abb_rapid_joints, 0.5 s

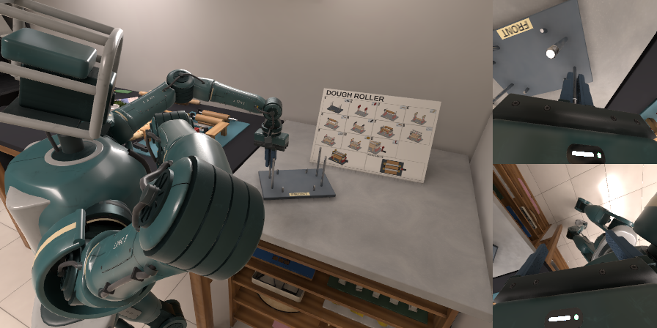R joints 152 40 -104 140 -38 77 -36, 201 -123 1132, -1 0 -100, -84 -54 1, 110. L joints 109 30 -124 67 -65 75 -109, 583 240 979, 0 0 -100, -67 74 0, 8. Torso joints 403. Base. Camera 130 -619 1573, 33 79 -52, 92 -39 0
T_ROB_R: MoveAbsJ [152.0,40.0,-104.2,139.8,-37.5,76.7,-35.6], vmax, fine, tool0;
T_ROB_R: g_MoveTo 110.0;
T_ROB_L: MoveAbsJ [108.7,29.7,-124.0,66.9,-64.8,74.8,-108.7], vmax, fine, tool0;
T_ROB_L: g_MoveTo 7.8;
Set_torso [403.0];
Set_base [0.0,0.0,0.0];

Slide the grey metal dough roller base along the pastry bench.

T_ROB_R: MoveAbsJ [152.3,39.5,-103.8,139.9,-37.1,76.4,-35.2], vmax, fine, tool0;
T_ROB_L: MoveAbsJ [110.1,41.2,-122.7,73.2,-69.6,76.6,-111.6], vmax, fine, tool0;
T_ROB_L: g_MoveTo 0.3;
Set_base [0.0,0.2,0.0];
